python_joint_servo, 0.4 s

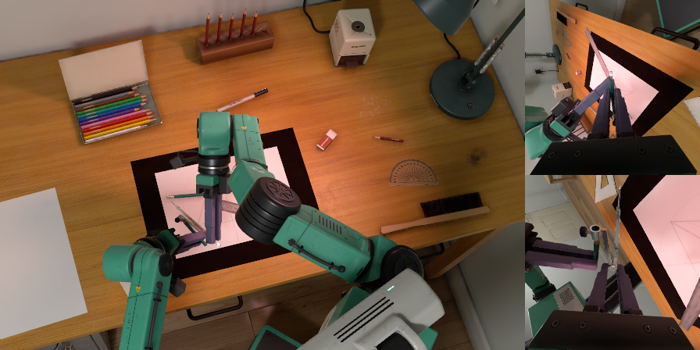R joints 109 -12 135 88 63 107 -61, 405 -165 116, -44 69 -57, -17 -69 -71, 16. L joints 78 18 -79 88 112 -66 45, 427 -136 137, -29 -65 -71, 18 69 -70, 7. Torso joints 678. Camera 239 262 1581, 9 -38 -92, -87 -48 11
right.servo_j([1.910, -0.212, 2.361, 1.538, 1.102, 1.875, -1.056])
right.gripper.move(0.016)
left.servo_j([1.369, 0.320, -1.386, 1.536, 1.962, -1.145, 0.789])
left.gripper.move(0.007)
torso.move(0.678)

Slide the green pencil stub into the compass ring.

right.gripper.move(0.000)
left.servo_j([1.376, 0.312, -1.391, 1.522, 1.967, -1.143, 0.782])
left.gripper.move(0.005)
